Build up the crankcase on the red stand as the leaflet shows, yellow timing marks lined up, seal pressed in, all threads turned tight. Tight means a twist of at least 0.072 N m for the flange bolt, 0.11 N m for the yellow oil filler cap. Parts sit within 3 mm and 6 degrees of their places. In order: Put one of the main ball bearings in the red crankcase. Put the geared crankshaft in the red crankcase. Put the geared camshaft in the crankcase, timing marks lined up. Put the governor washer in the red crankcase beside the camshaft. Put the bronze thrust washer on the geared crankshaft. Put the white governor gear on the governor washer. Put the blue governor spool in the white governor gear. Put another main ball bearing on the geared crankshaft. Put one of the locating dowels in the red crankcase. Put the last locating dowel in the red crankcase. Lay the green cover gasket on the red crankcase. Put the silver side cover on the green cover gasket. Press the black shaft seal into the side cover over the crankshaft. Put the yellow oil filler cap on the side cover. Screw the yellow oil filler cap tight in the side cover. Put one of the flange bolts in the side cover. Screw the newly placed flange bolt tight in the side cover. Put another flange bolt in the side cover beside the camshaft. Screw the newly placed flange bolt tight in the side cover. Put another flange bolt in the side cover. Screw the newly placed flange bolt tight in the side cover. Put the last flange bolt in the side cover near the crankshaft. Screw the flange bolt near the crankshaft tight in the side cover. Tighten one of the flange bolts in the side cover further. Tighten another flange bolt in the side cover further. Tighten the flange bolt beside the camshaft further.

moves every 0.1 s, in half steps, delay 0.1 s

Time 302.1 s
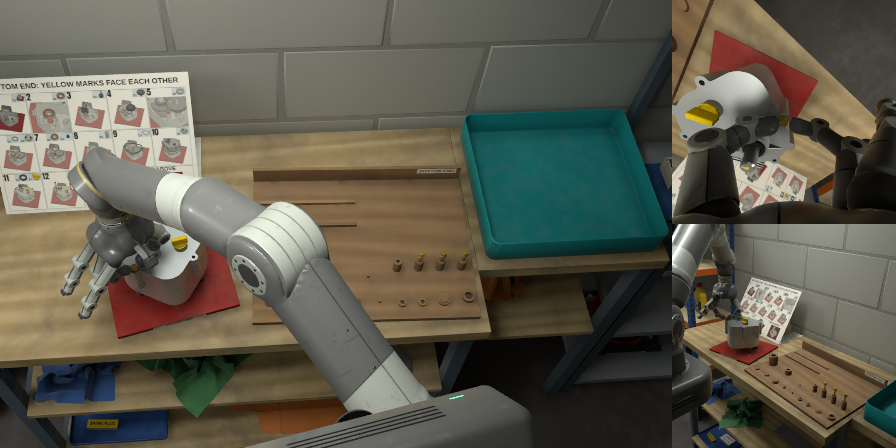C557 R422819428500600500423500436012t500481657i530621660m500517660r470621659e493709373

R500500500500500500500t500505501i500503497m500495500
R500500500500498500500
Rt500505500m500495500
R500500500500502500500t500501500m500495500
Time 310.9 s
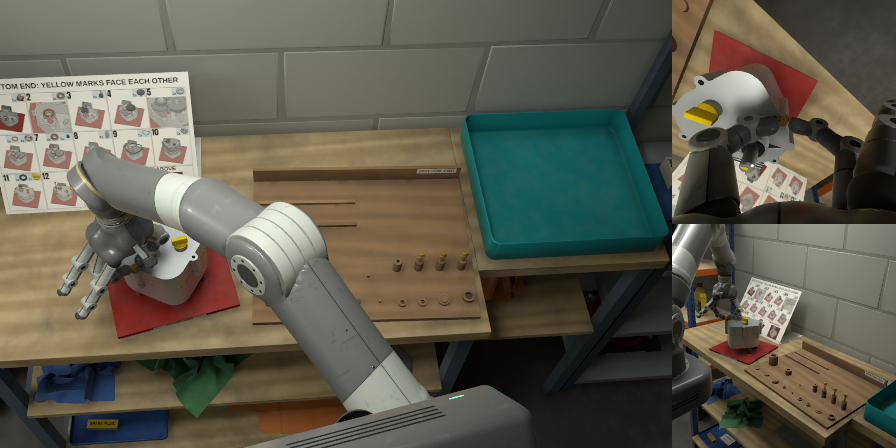C557 R422819428500600500424500435006t500484658i530623658m500513660r470625657e493710373

R500500500500502500500t500501500m500498500
R500500500500522500500t500501499i500501499m500496498
R500502500500562500500t500502498i500498502m500495497r500497502
R500502500500592500500i500496503m500495497r500495504
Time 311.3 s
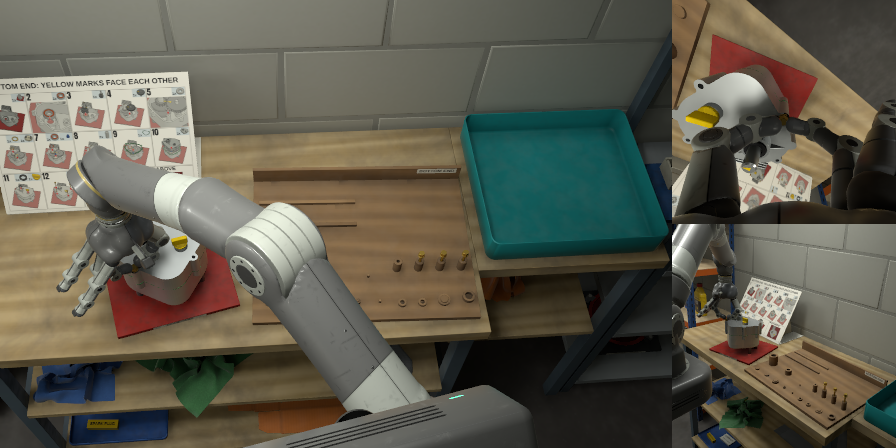C557 R422819428500600500411500454004t500485658i530622659m500512660r470622659e492710372

R500502500500604500500t500503498i500496504m500495497r500496504
R502502501500606500500i500497502m500495498r500499501
R502500501500604500500i500499501
R502500501500586500500i500497502
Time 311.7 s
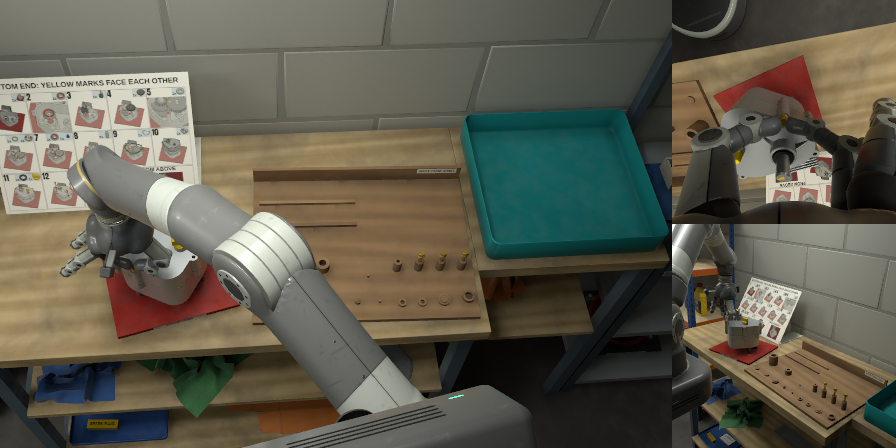C557 R422819428500600499405500532004t500485658i530617664m500512660r470617664e488710368

R502502501500546500500
Ri500497502m500494497r500498501
Rt500504498i500495503m500493497r500497502
Ri500493504r500496503
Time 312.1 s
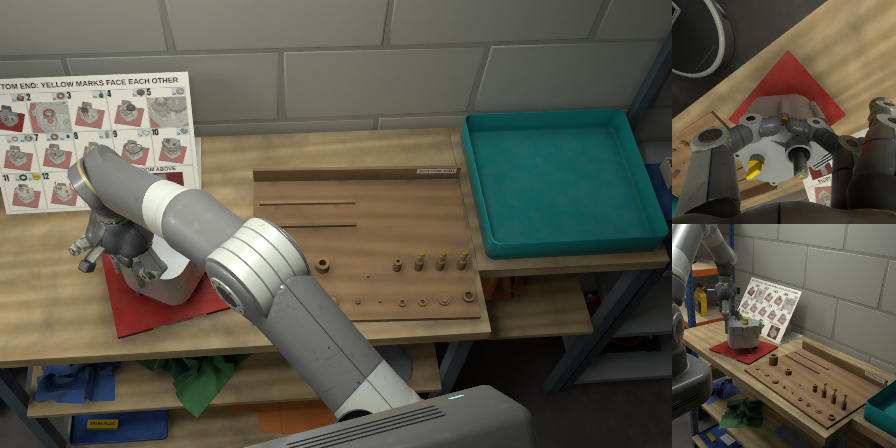C557 R422819428500600499414500551004t500485658i530613667m500512660r470615665e487710367

Rt500503499i500497502m500495498r500498502
R502500501500492500500t500501500i500503498m500499500r500501499
R502498499500472500500t500499500i500505497m500501500
R501500498500436500500t500497500m500503500
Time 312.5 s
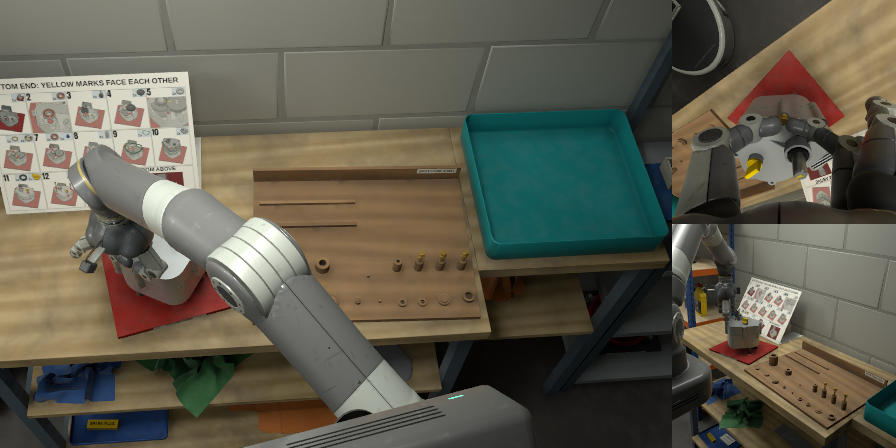C557 R422819428500600499409500543005t500485658i530612667m500513660r470611668e488709367

R501500498500410500500t500496500m500503500r500505496
R500500500500402500500t500497500r500505496
R500500500500398500500i500503498m500502500r500508494
R500500500500398500500i500507495r500509493
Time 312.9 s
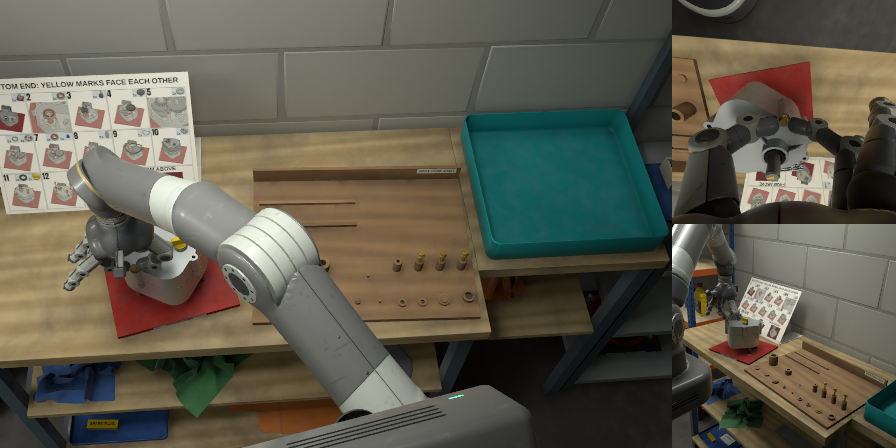C557 R422819428500600500405500470011t500482658i530615665m500516660r470612668e491710371

R500500500500416500500i500508494r500507494
R500500500500458500500i500506495r500505496
R500500500500490500500i500504497r500505496
hold
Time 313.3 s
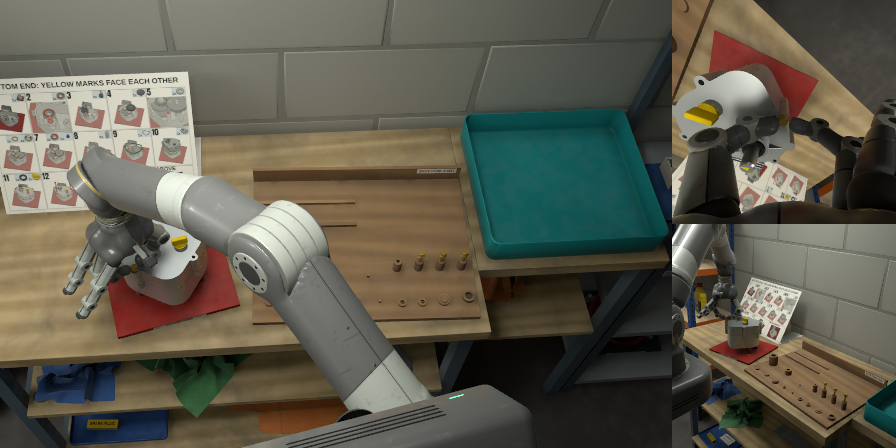C557 R422819428501600500423500436012t500481658i530622659m500516660r470618663e493710373

Ri500502498r500505496
Rt500505500m500495500r500505495
Rr500504496
Rm500495500
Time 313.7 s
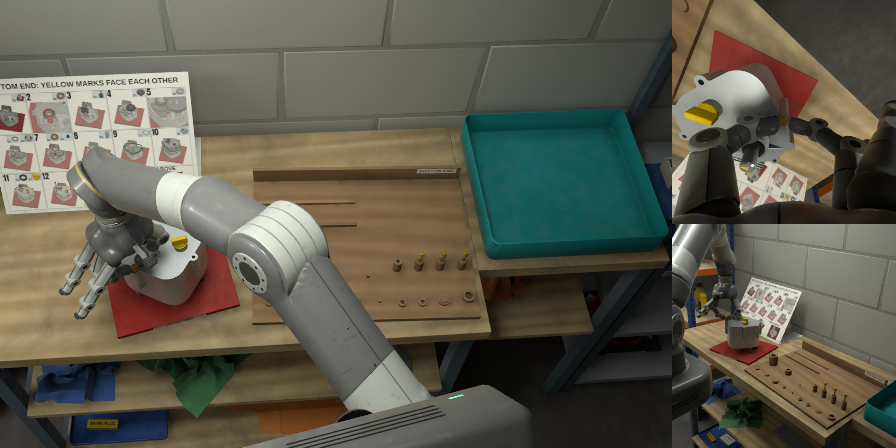C557 R422819428501600500423500436006t500484658i530624657m500513660r470621660e493710373

R502500501500504500500t500501500m500498500
R500500500500522500500t500501499i500499501m500496498r500503497
R500502500500562500500t500502498i500495505m500494496r500500499e486498484
R500502500500592500500i500493506r500499501
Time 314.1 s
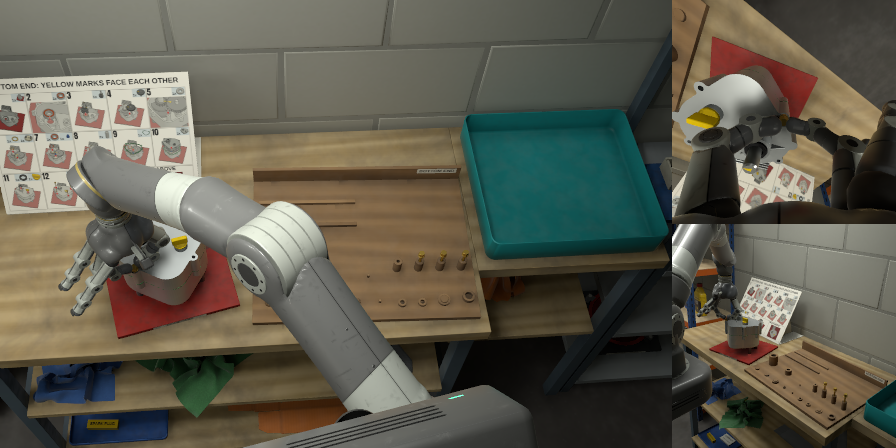C557 R422819428500600500410500456004t500485658i530623658m500512660r470619662e492710372

R502500501500600500500t500503499m500495498r500499501
R502500501500602500500r500499500
R502500501502602501500m500495498r500499501
R502502501502586501500t500503498i500501499m500494497r500497502
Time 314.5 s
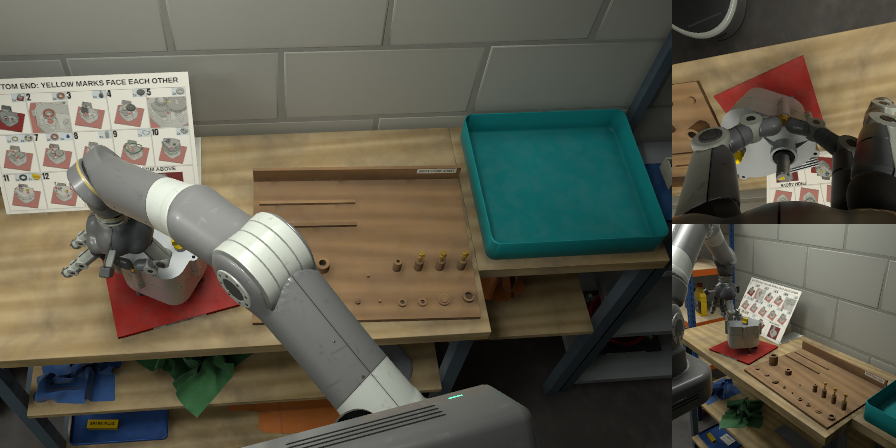C557 R422819428500600500405500533004t500485658i530614666m500512660r470617664e488709367

R502502501500544500500t500504498i500499500m500493497r500494504
R502502501500512500500i500499501m500492496r500495503
R502502501500500500500t500505497i500499500m500491496r500499500
Ri500500499r500502498
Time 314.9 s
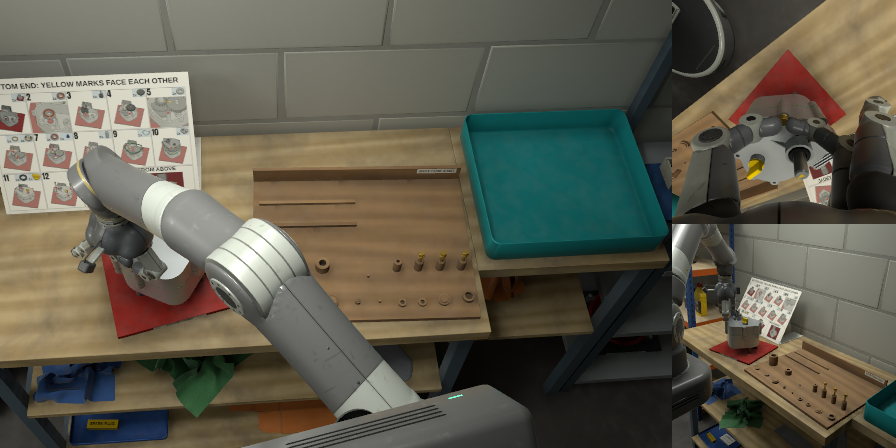C557 R422819428500600500414500551004t500485658i530609669m500512660r470606671e487709366

R502500501500496500500t500503498m500494497r500503498
R502500501500492500500t500501500i500503498m500499500r500503498
R502500501500472500500t500499500m500501500r500503498
R502500499500436500500t500497500m500503500
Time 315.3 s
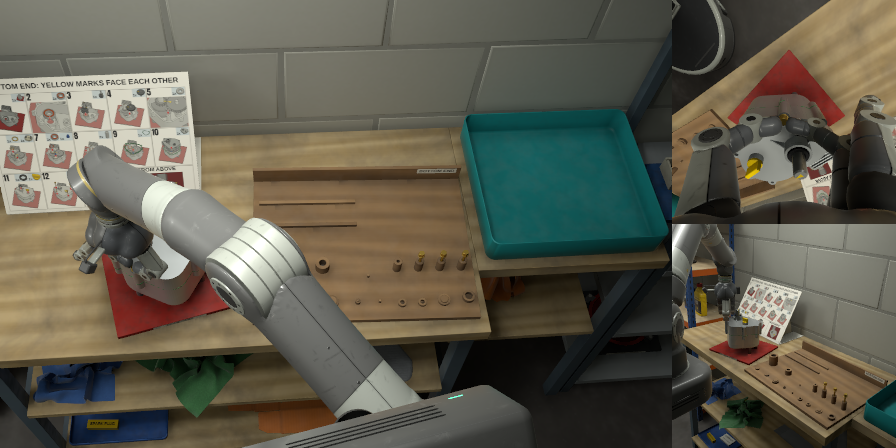C557 R422819428500600500409500542004t500485658i530606672m500513660r470605672e488709367

R501500498500410500500t500496500m500504500
R500500500500400500500
R500500500500400500500i500506496r500506496
R500500500500400500500i500511492r500512492
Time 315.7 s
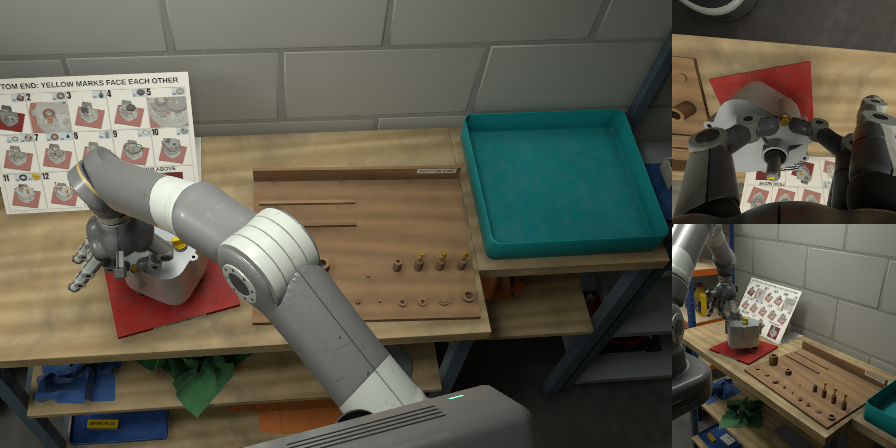C557 R422819428500600500404500471012t500482658i530608670m500516660r470605672e492709371

R500500500500416500500i500508494r500510493
R500500500500456500500i500506495r500513490
R500500500500488500500i500505496
Ri500507495r500506495
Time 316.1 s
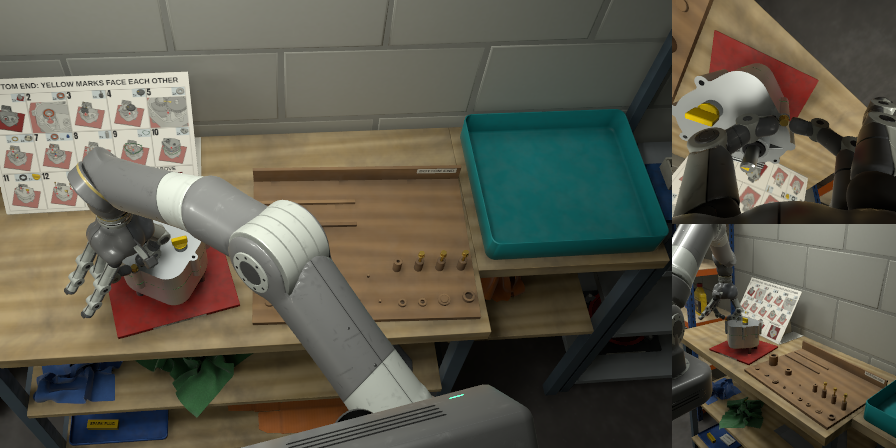C557 R422819428500600500423500436012t500481658i530614666m500517660r470617663e494710373

Rr500505496
Rt500505500i500507493m500495500r500506494
R500500500500498500500i500506495
Rm500495500
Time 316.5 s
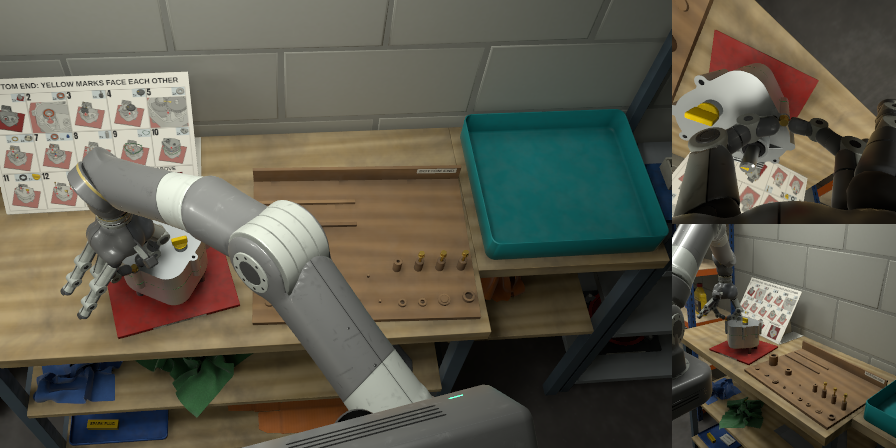C557 R422819428500600500424500436006t500484658i530623658m500514660r470620661e493710373

R500500500500502500500t500504500m500500499
R500500500500522500500t500500499i500499501m500497498r500505496
R500500500500562500500t500501498i500496503m500494497r500502498e484498483
R500500500500592500500i500494505r500499500
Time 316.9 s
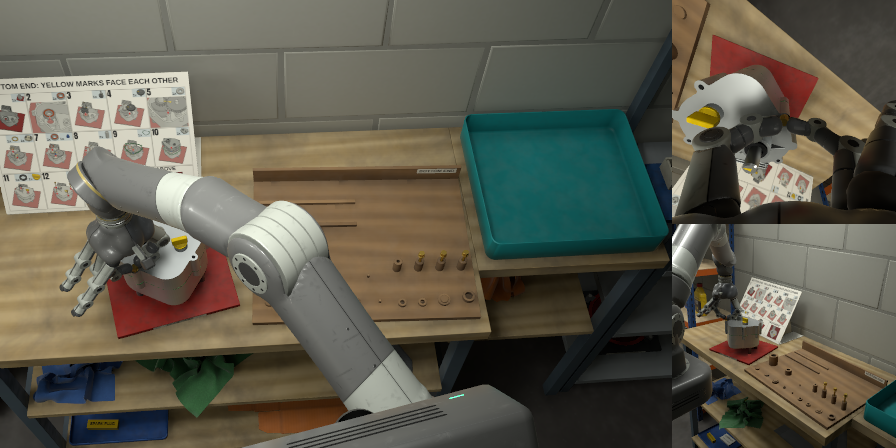C557 R422819428500600500411500454004t500485658i530623658m500513660r470620661e492709372

R500500500500604500500t500502499i500494505r500498502
R502500501500604500500t500503498i500492506r500499501
R502500501500604500500t500504498i500492506m500494497r500499500
R502502501500586500500i500492506m500493497r500498502
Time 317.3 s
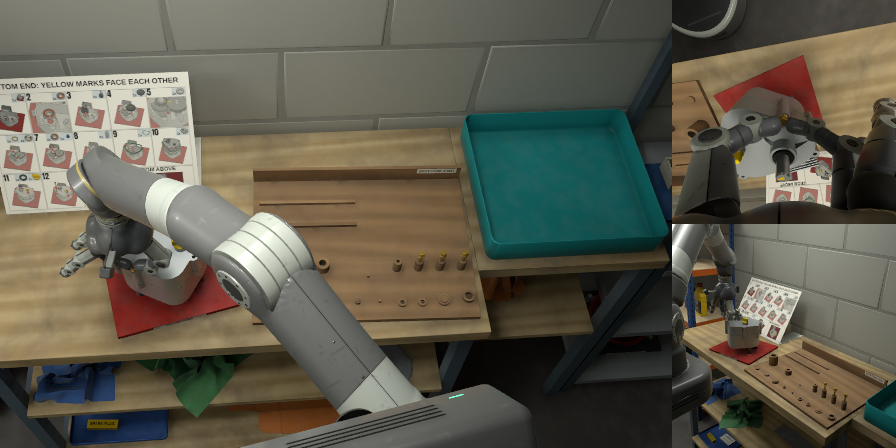C557 R422819428500600500405500532004t500485658i530614665m500512660r470615665e488710367

R502500501500546500500t500505498i500492505r500496503
Rt500505497i500492505m500492496r500492505
Ri500493504m500491496r500494504
Ri500492504r500495503
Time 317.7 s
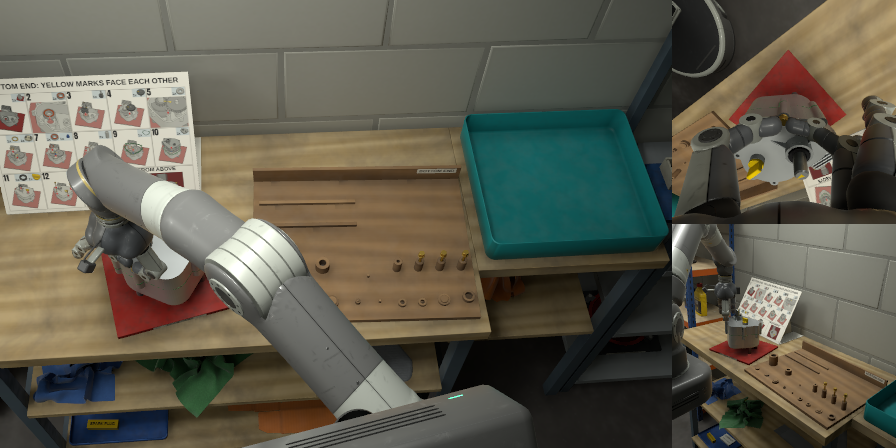C557 R422819428500600500414501551004t500485658i530605671m500512660r470608670e487710366

R502500501500498500500t500503498i500497502m500495497r500499501
R502500501500492500500t500501500i500503498m500499500r500502499
R502500499500474500500t500499500i500505497m500501500
R502500499500438500500t500497500m500503500
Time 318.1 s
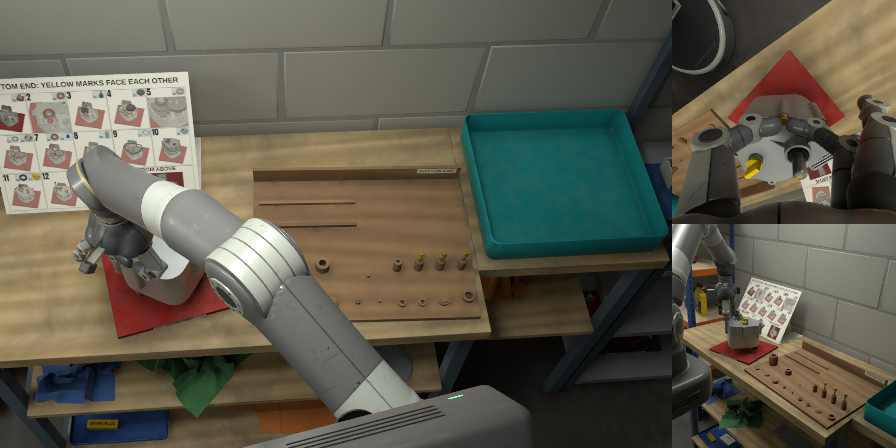C557 R422819428500600500410501543004t500485658i530604671m500513660r470609670e487709367

R501500498500410500500t500496500m500503500
R500500500500400500500m500502500
R500500500500400500500i500502499m500502500r500501499
R500500500500400500500i500510494r500508494
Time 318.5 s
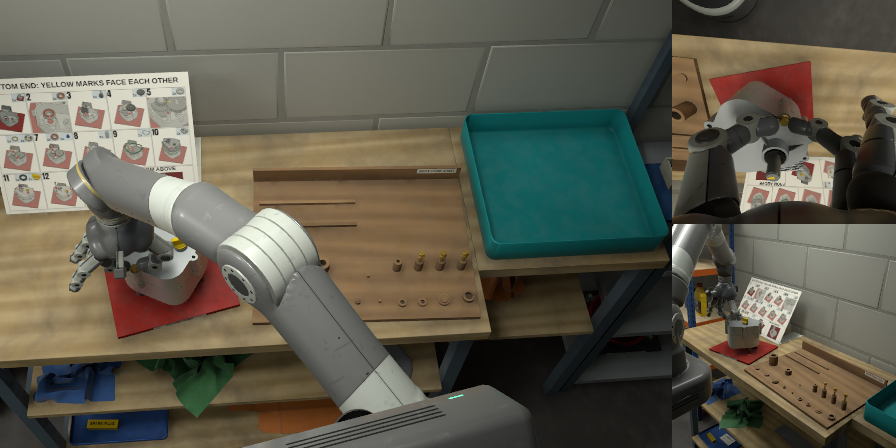C557 R422819428501600500404501471011t500482658i530606670m500516660r470609669e491709371

R500500500499416502500i500513491r500510492
R500500500499456502500i500512491r500511491
R500500500500488500500i500509493r500508493
Ri500506495r500506495
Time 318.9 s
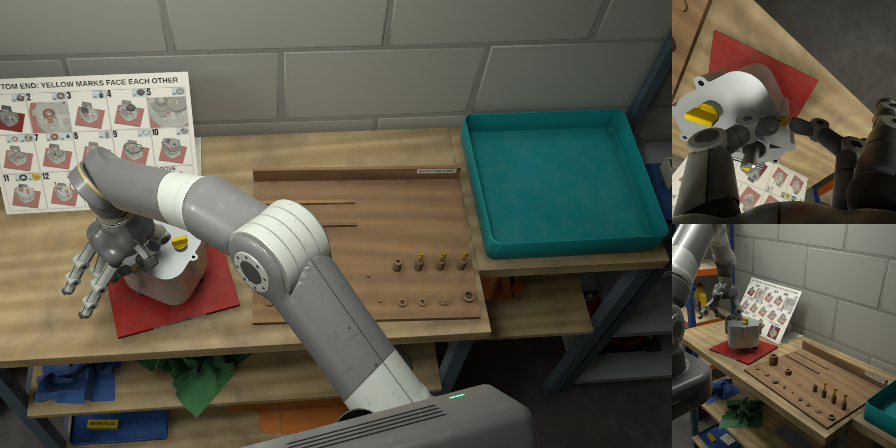C557 R422819428500600500423500436012t500481658i530621660m500517660r470621660e494710373

hold
R502498501500500500500t500505500i500502498m500495500r500502498
R500498500500496500500
R500500500m500495500
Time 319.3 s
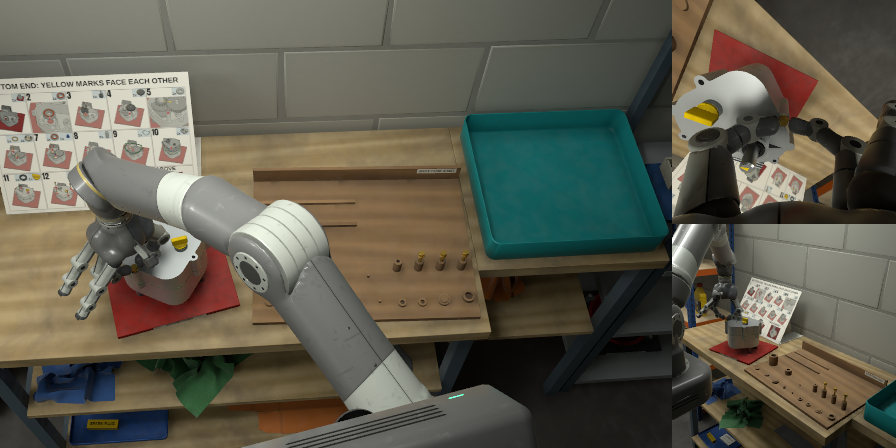C557 R422819428500600500424500435006t500484658i530624657m500513660r470624657e494710373

R500502500500502500500t500504500m500495500
R500500500500522500500t500500499m500498499
R500502500500562500500t500502498i500496504m500495497r500497503
R499502502500594500500t500504497i500493506m500492495r500494505
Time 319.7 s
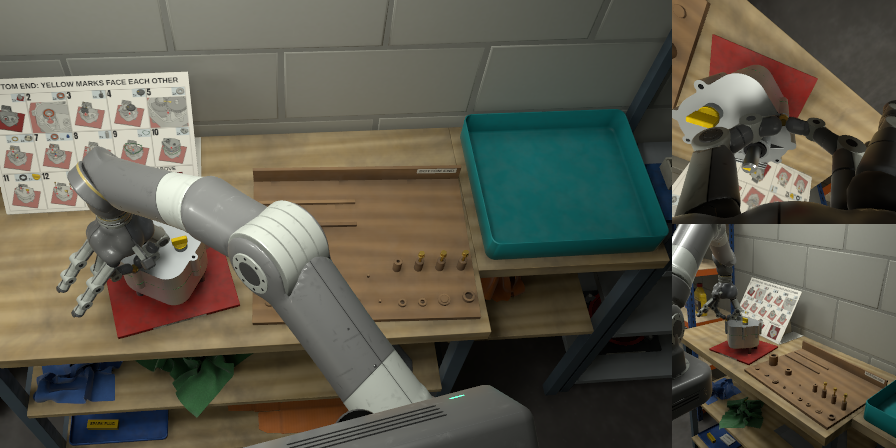C557 R422819428500600500412500453004t500485658i530624657m500512660r470624657e493709372

R501502502500604500500t500502498i500493506m500495497r500493506e476500475
R501502502500604500500t500503498i500492506r500492506
R502500501500604500500i500492506m500494497r500492506
R502500501500588500500t500504498i500492506m500493497r500492505
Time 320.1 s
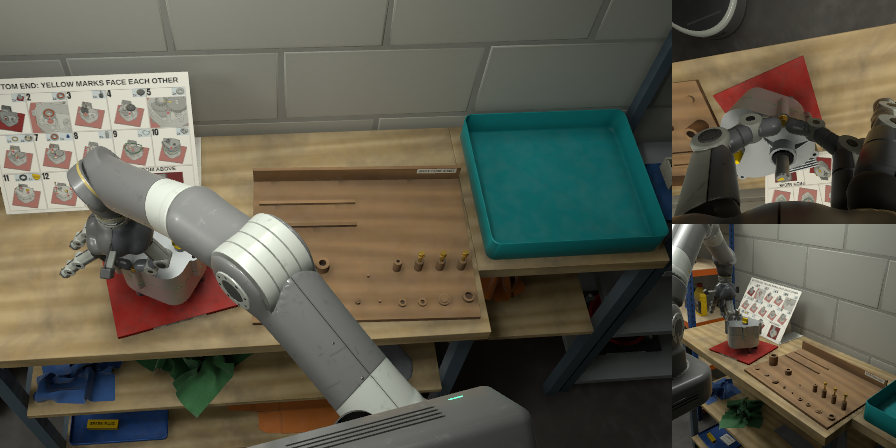C557 R421819428500600500405500532004t500485657i530614665m500512660r470615665e488709367

R502500501500546500500t500505498i500492505m500492496r500492505
R504500501500512500500i500493505r500492505
Ri500494504m500491496r500492505
Ri500495503r500492504
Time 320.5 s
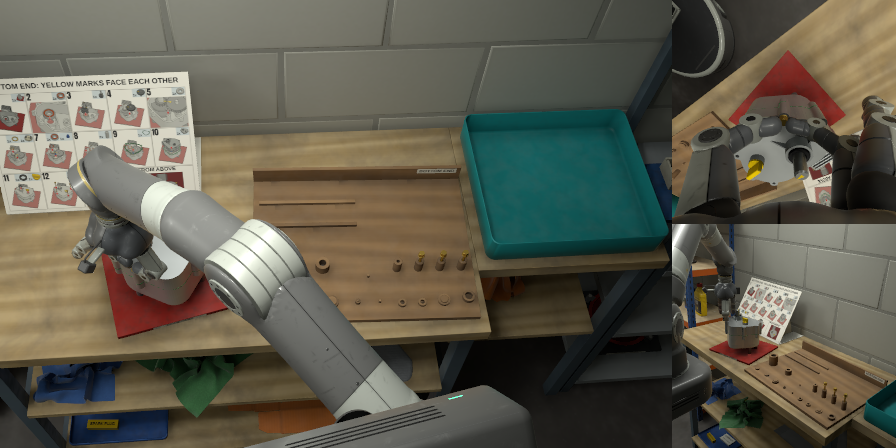C557 R422819428500600500414500551004t500485658i530606671m500512660r470605671e487710366

Rt500503498i500499501m500495497r500497501
R502500501500492500500t500501500i500503498m500499500r500504498
R502500501500472500500t500499500m500501500r500506497
R502500501500436500500t500497500i500503498m500503500
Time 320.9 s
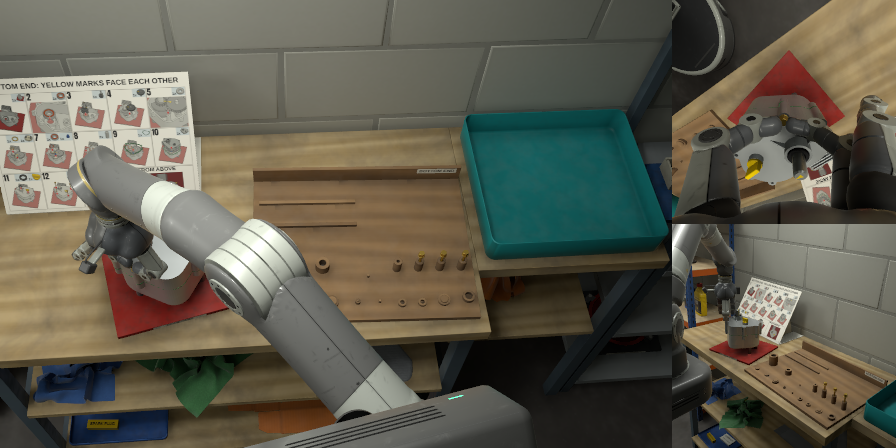C557 R422819428500600500409500542004t500485658i530604673m500513660r470605671e487709367

R502500501500410500500t500496500m500504500
R501500498500400500500
R501500498500400500500i500508494r500506496
R500500500500400500500i500509493r500511493
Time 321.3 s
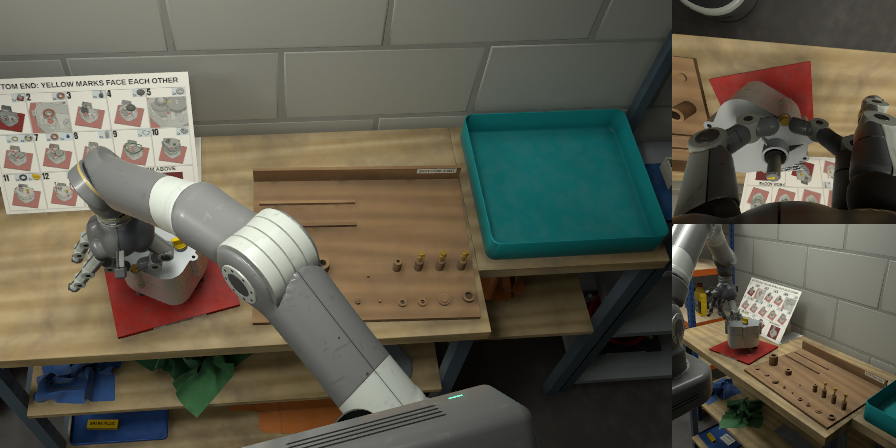C557 R422819428500600500404500471012t500481658i530608670m500516660r470608669e491709371

R500500500500416500500r500514491
R500500500500456500500i500515488r500510493
Rr500507494
R500500500500500500500i500510492
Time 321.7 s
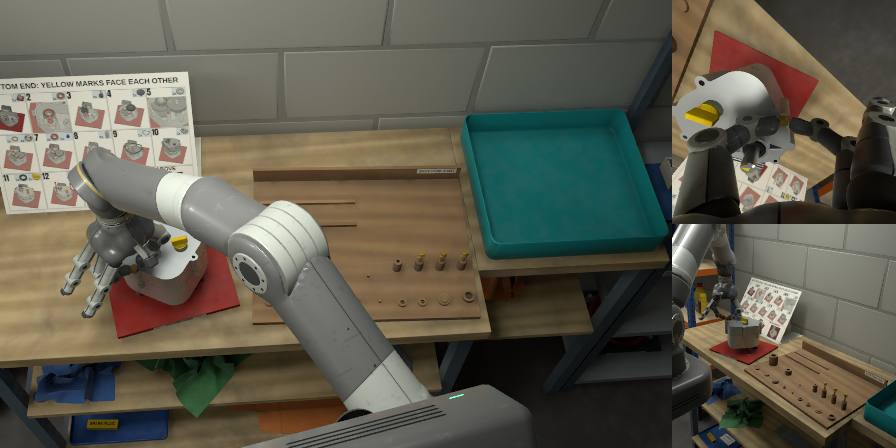C557 R422819428500600500423500436012t500481658i530619662m500516660r470622660e493710373

R500500500i500505496
Rt500505500i500503497m500495500
R500500500500502500500r500501499
R500500500500504500500t500505500m500495500
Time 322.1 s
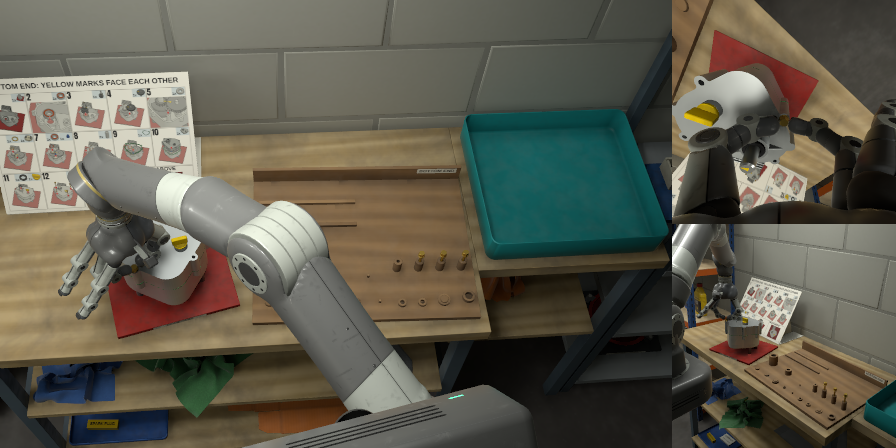C557 R422819428500600500423500437006t500484658i530622660m500513660r470624657e493710373

R500500500500506500500t500504500m500500499
R500500500500524500500t500500499m500497498r500500501
R500500500500560500500t500501498i500500499m500494497r500495504
R498500499500590500500i500498502r500493506
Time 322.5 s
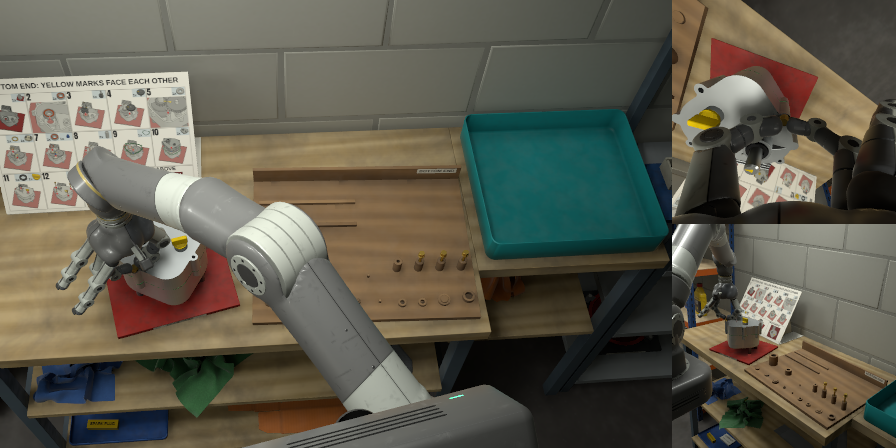C557 R422819428500600500410500457004t500485658i530620661m500513660r470624658e492710372

R500500500500600500500i500498502
R502500501500602500500t500503498i500498501m500495498r500499501
R502502501500602500500t500504498i500497502m500494497r500499500
R502500501500584500500i500495503r500499501
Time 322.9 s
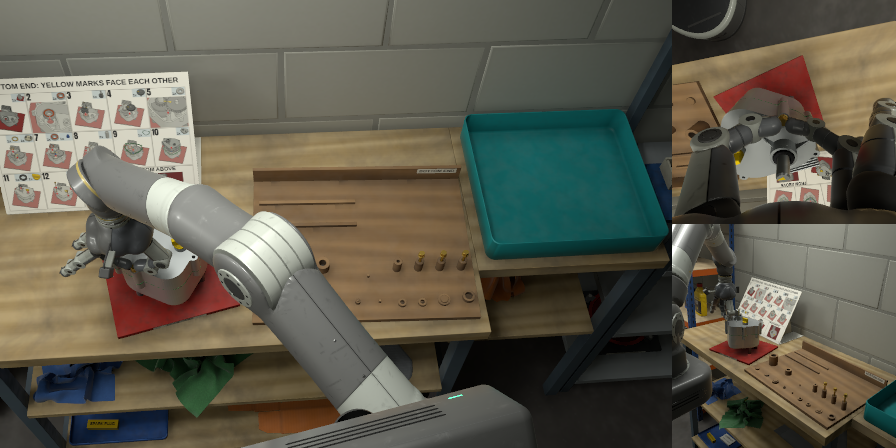C557 R421819428500600500406500533004t500485658i530616664m500512660r470615666e488710368

R502500501500544500500t500505498i500492505m500493497r500497502
Rt500505497i500492505m500492496r500493505
Ri500492505r500495503
Ri500492505r500499500
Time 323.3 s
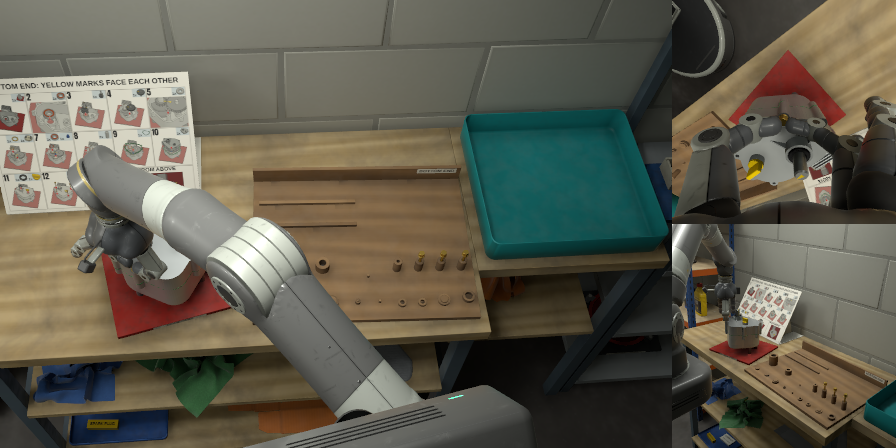C557 R422819428500600500414500551004t500485658i530607670m500512660r470606672e487710367

R502500501500498500500t500503498i500497502m500495497
R502500501500492500500t500501500i500503498m500499500r500504497
R502500501500474500500t500499500i500505497m500501500r500505497
R502500499500438500500t500497500m500503500e507498506
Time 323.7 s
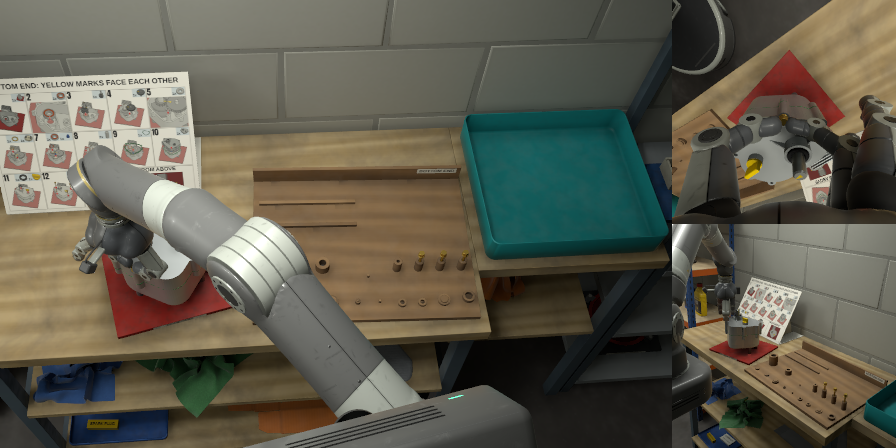C557 R422819428500600500409500542004t500485658i530606670m500513660r470603673e488710367

R501500498500410500500t500496500m500504500
R501500498500400500500i500501499
R500500500500400500500i500505496r500506496
R500500500500400500500i500511493r500508494
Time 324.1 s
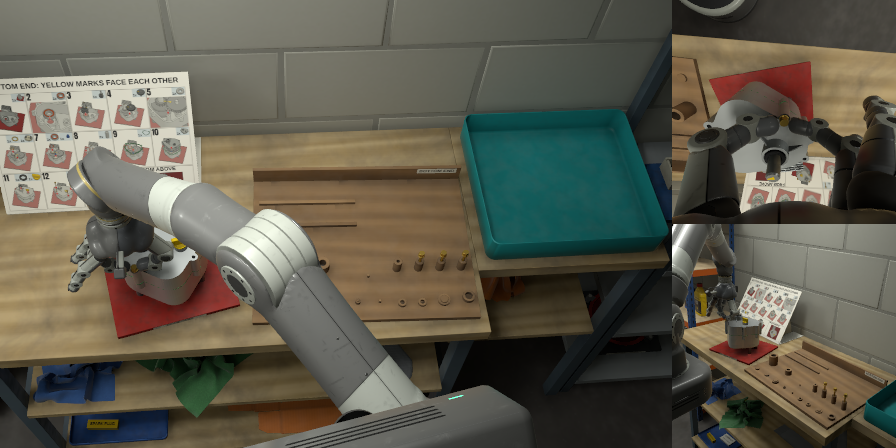C557 R422819428501600500404500471012t500481658i530609669m500516660r470609670e491709371

R500500500500416500500i500511492
R500500500500456500500i500509493r500505496
R500500500500488500500i500505496r500512490
R500500500i500505496
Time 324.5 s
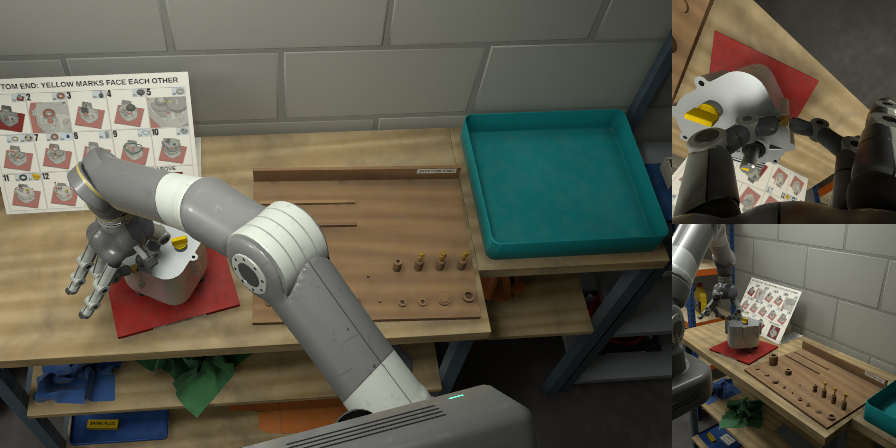C557 R422819428500600500423500436012t500481658i530619662m500516660r470614666e493710373

Ri500505496
Rt500505500i500503497m500495500r500507494
R500498500500498500500
Rm500495500
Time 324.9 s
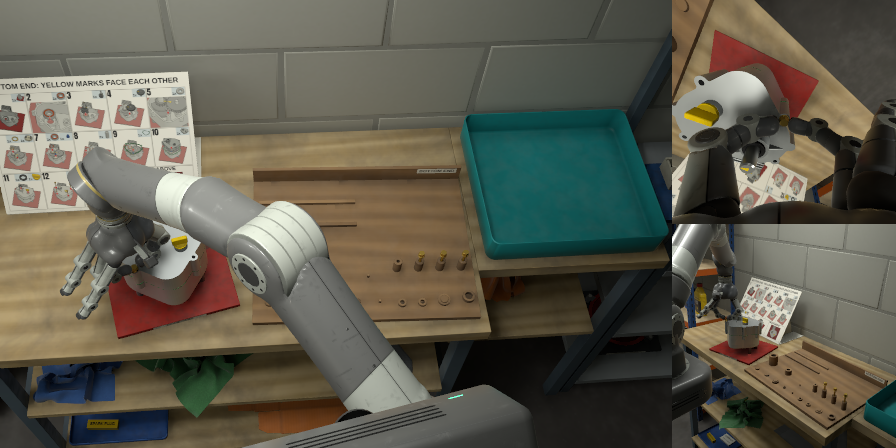C557 R422819428500600500424500436006t500484658i530622660m500513660r470623658e493710373

R500500500500504500500t500504500m500500499
R500500500500524500500t500500499m500497498
R500502500500562500500t500502498i500500499m500494497r500497503
R500502500500592500500t500503497i500496503m500491496r500492507
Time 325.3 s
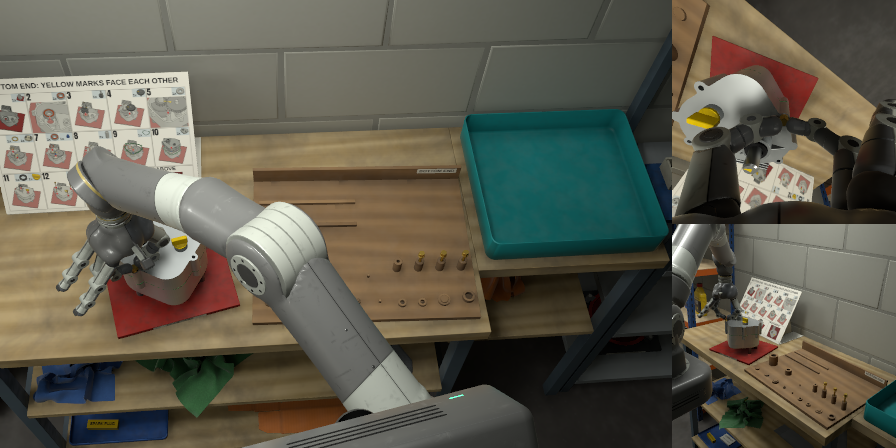C557 R422819428500600500411500455004t500485658i530620661m500512660r470624657e492710372

R502500501500602500500i500493505r500491508
R502500501500604500500t500505497i500494504r500491507
R502500501500604500500i500497502r500491506
R502500501500586500500i500499500r500493505
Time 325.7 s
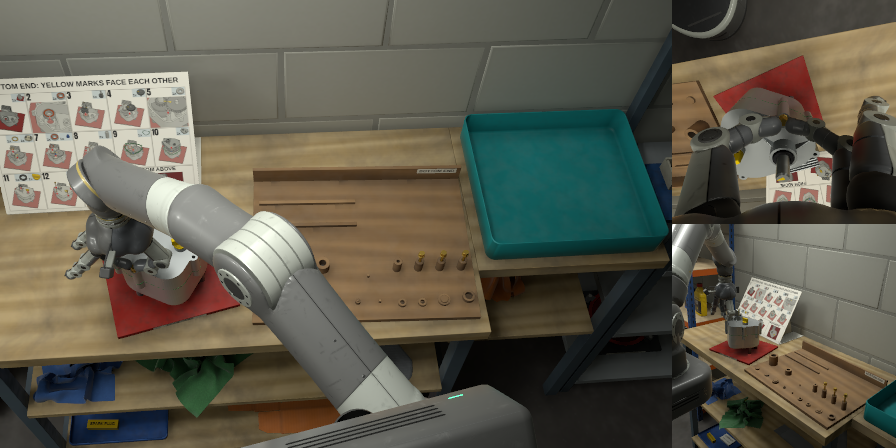C557 R422819428500600499406500533004t500485658i530607671m500512660r470612667e488710368

R502500501500544500500r500492505
R502500501502512501500r500492505
hold
Rr500495502
